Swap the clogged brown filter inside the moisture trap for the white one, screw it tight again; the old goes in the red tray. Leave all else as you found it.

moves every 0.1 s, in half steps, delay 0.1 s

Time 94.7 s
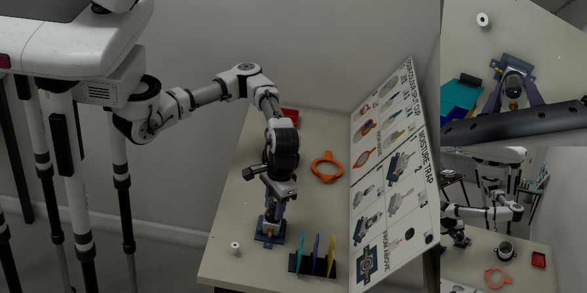C536 R546740504499600499449500586041e530689593

R500494500503384498500e499474498
R500494500503384498500
R500494500503384498500e499472496
R502494499503384498500e499470496
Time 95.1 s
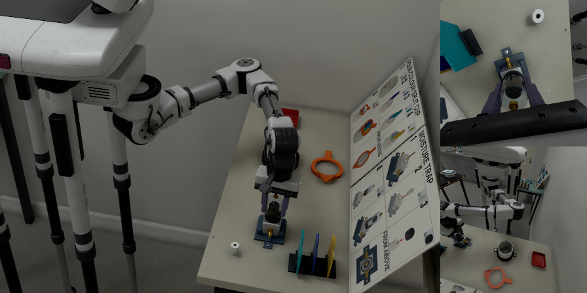C536 R546740504500600499402500520041e529686593

R502494499502384499500
R502494499503384500500e498468494
R502494499503384500500
R502494499503384500500
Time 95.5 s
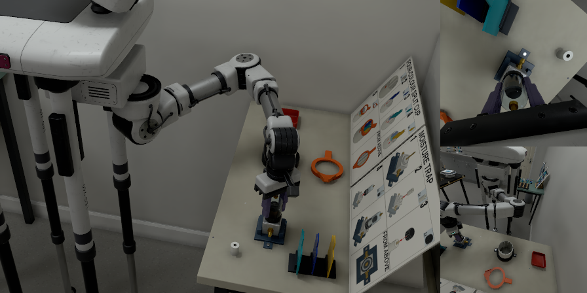C536 R546739504500600499419499441041e528681593

R502494499503384500500e499470491
R502494499503384500500
R502494499503384500500e496462491
R502494499503384500500
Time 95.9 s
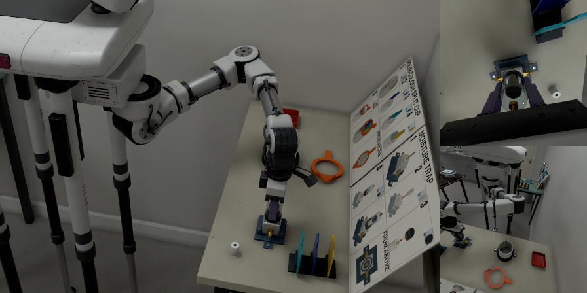C536 R546739504500600499489499401041e528676593

R502494499503384500500e495460489
R502494499503388500500
R502494499503408500500
R500494500503432500500
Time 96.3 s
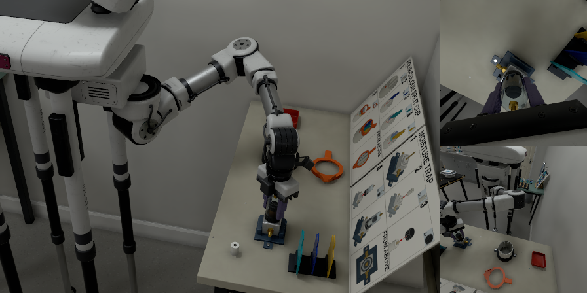C536 R546739504500600499565499424041e526669592

R500494500503462500500
hold
hold
hold
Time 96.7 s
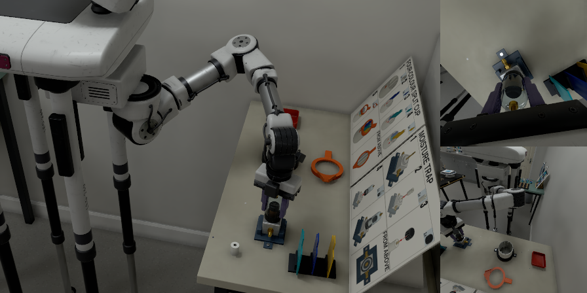C536 R546739504500600499586499449041e526667591

R500500500500500500500
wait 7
R500498500500502500514
R500496500501506502500
R500496500501524502500
R500496500501548502500
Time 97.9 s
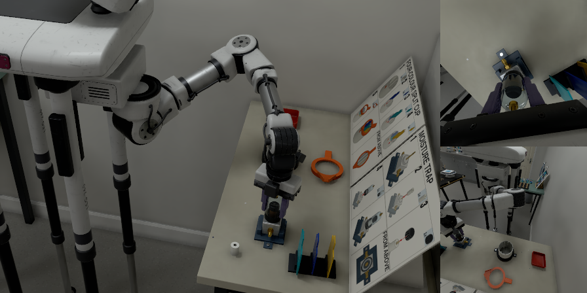C536 R546739504500600500585500447041e526668591

R500498500501580502500e506518501
R500500500500602500500
R500500500500612500500
R500500500501616502500e508528501
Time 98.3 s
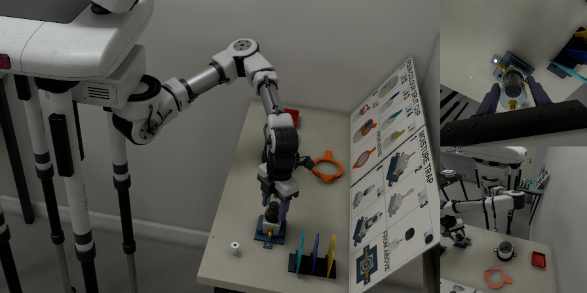C536 R546739504500600500548500412055e527672592

R500500500501616502500
R500502500500616500500e504520502
R500502500500616500500
R501500502500616500500
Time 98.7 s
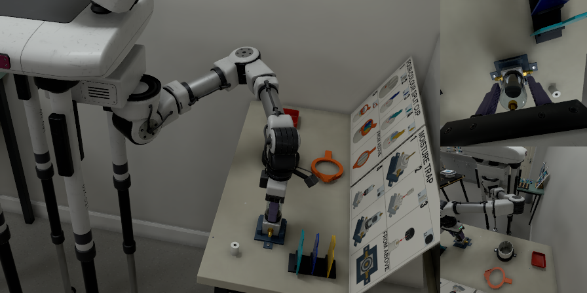C536 R546739504500600500467500405055e528678593

R500500500501614502500e506526501
R500500500501614502500
R500500500500616500500e503520500
R500502500498616501500
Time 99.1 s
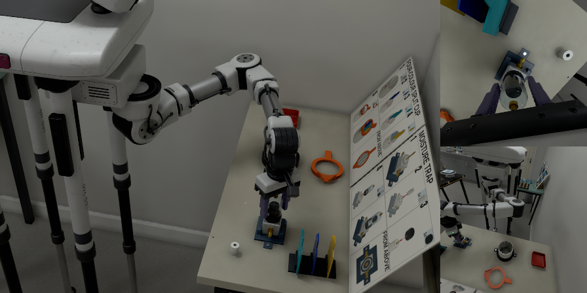C536 R546739504500600500408500460055e529683593

R500500500501616502500e503514500
R500500500501616502500
R500500500500616500500e501514502
R500502500498614501500
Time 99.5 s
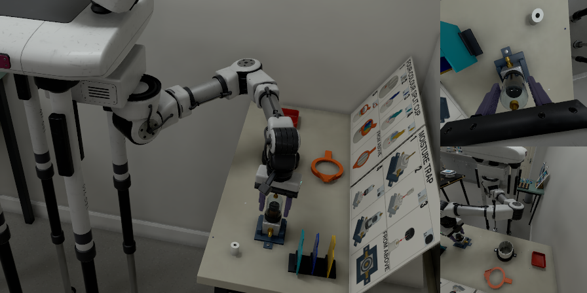C536 R546739504500600500409500541055e530687593

R500500500500614500500e502514499
R500500500500616500500
R500500500500616500500e502512496
R500500500501616502500
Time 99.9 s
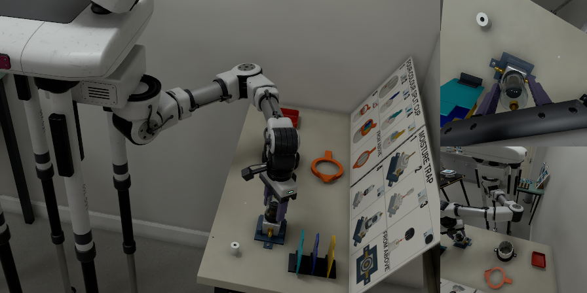C536 R546739504500600500469500595055e530691592

R500502500501616502500e502510499
R499502498500612503460
R500500500498592501460
R500498500498564501460
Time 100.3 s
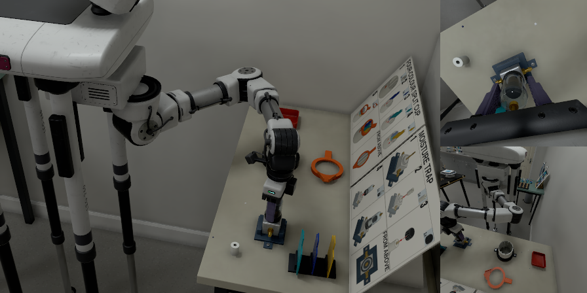C536 R546739504500600500548500587055e531693592

R500500500500514500460e500496500
R500500500502464499490
R500500500502422499490
R500500500502398499490e500490500
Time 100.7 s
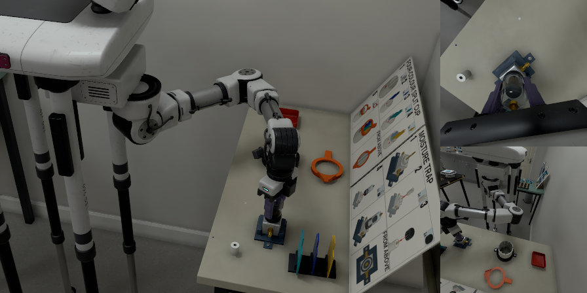C536 R546739504500600500561500579041e531694592

R500500500502386499500e498480504
R500498500502384499500
R500498500502384499500e498480501
R500496500502384499500
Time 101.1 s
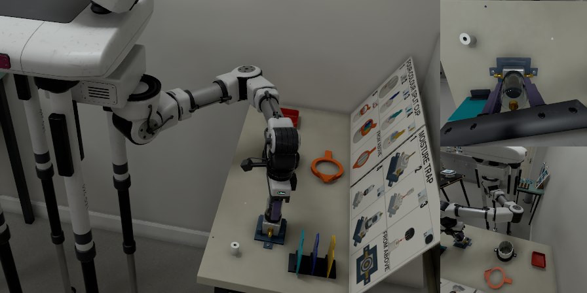C536 R546739504500600499488501599041e530691593

R500496500503384498500e501476494
R500496500503384498500
R500496500502384499500e499476496
R500494500502384499500
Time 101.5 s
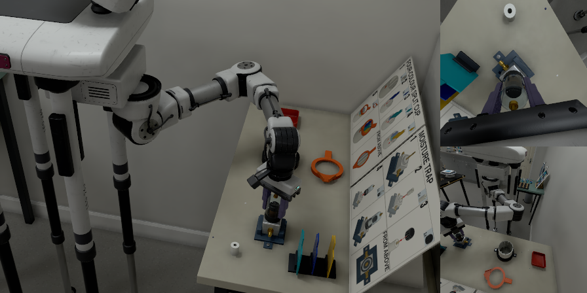C536 R546739504500600499419500558041e530688593

R500494500502384499500e498470497
R500494500502384499500
R502494499503384500500e499472496
R502494499503384500500
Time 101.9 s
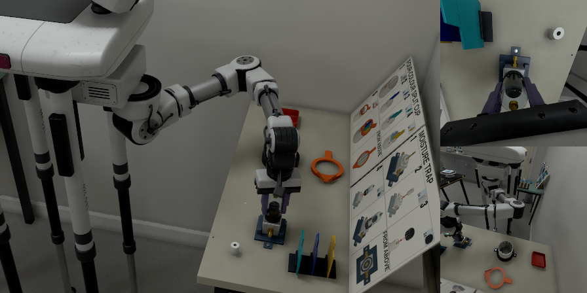C536 R546739504500600499402500479041e529684593

R502494499502384499500e496466495
R502494499502384499500
R502494499503384500500
R502494499503384500500e497466492
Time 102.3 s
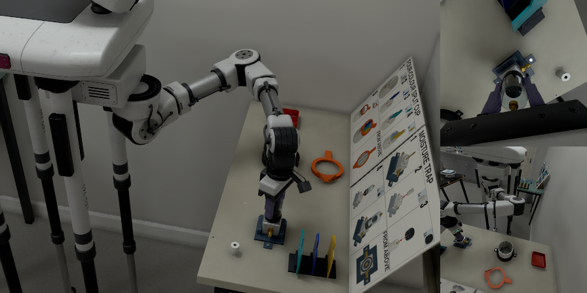C536 R546739504500600499449499414041e528679593

R502494499502384499500
R502494499502384499500
R502494499502384499500e494464492
R502494499502388499500
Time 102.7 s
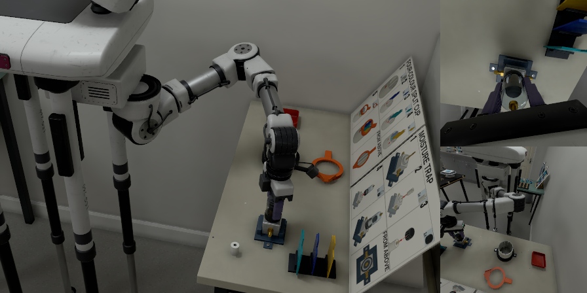C536 R546739504500600499530499404041e527674593

R502494499503408500500
R500494500502432499500e495476494
R500494500502462499500
hold
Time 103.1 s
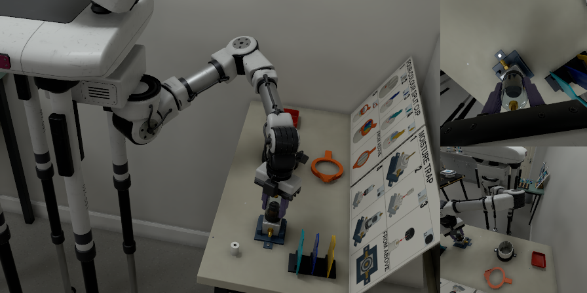C536 R546739504500600499582500443041e526668592

hold
hold
R500500500500500500500
hold
hold
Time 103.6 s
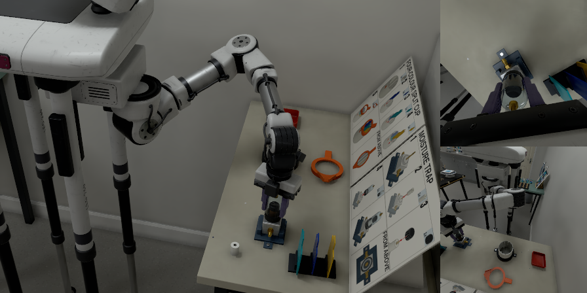C536 R546739504500600499586500449041e526667592

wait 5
R500498500500502500514
R500496500503506500500
R500496500503524500500
R500496500500548500500
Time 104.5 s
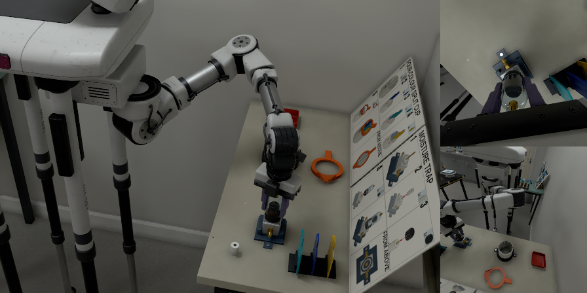C536 R546739504500600500585500447042e526668591

R500500500498578501500e505522504
R501502502501602502500
R500502500501614502500e508528501
R500502500500616500500
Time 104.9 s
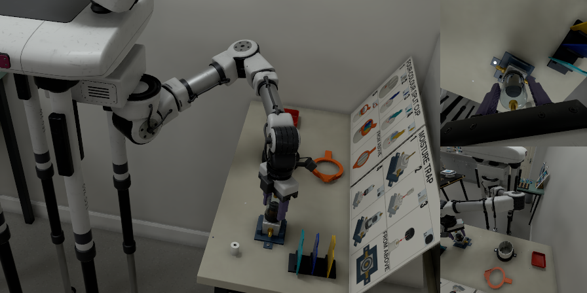C536 R546739504500600500538500408055e527672592

R500500500500616500500e506526501
R500500500500614500500
R500500500501614502500e506524501
R500500500501616502500
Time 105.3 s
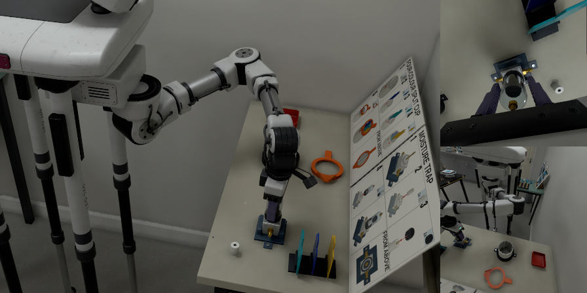C536 R546739504500600500467500405055e528678593

R500500500500616500500e504522499
R500502500498616501500
R500500500500616500500e503520500
R500500500501616502500
